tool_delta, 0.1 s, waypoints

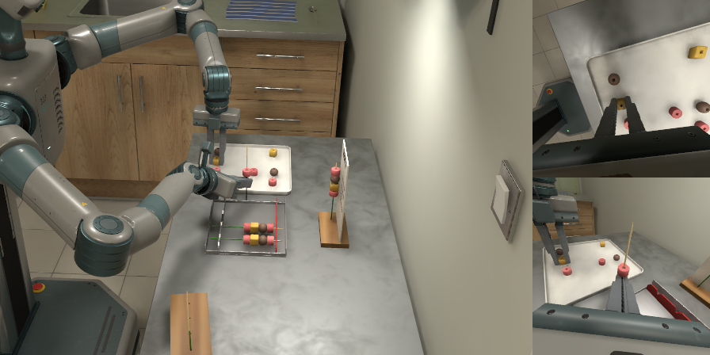R -26 945 1546, 56 44 71, 79 0 -62, 2. L -117 987 1738, -1 100 0, 99 1 -13, 19. Base. Camera 1005, 2 51 86, 100 -3 0

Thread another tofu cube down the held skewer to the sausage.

R499500501500500499498 L500501500500500500499 B500501500
